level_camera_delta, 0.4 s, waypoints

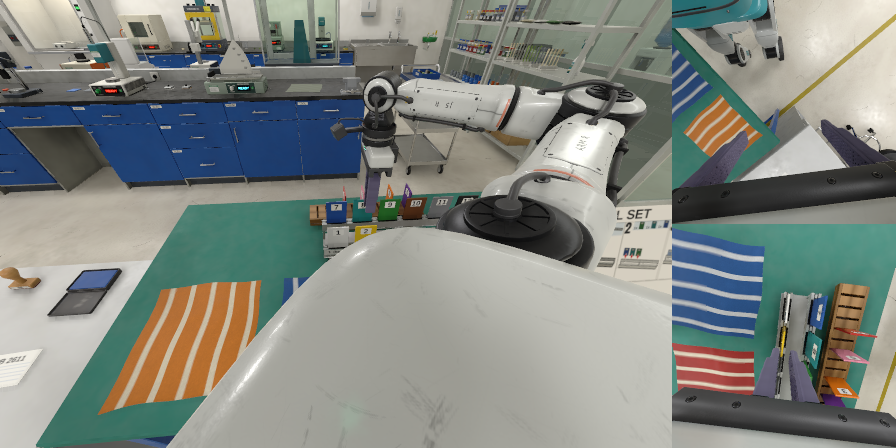R 86 368 485, 0 100 0, -5 0 100, 18. L -377 212 -79, 0 100 0, -47 0 -88, 128. Base. Head -62 42. Camera 550, 0 67 74, 100 0 0

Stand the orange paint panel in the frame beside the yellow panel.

R530500554500554501500 L500500500 B500500500 E500500
